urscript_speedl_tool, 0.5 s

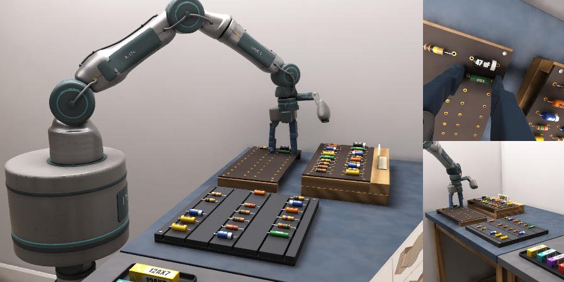R 265 369 1432, 11 99 -4, 93 -12 -36, 56. Camera 394, 0 23 97, 100 1 0

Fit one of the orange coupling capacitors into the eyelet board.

speedl(in_tool([-0.093, 0.014, -0.075, -0.02, 0.00, 0.00]), a=5)
rq_move(95)
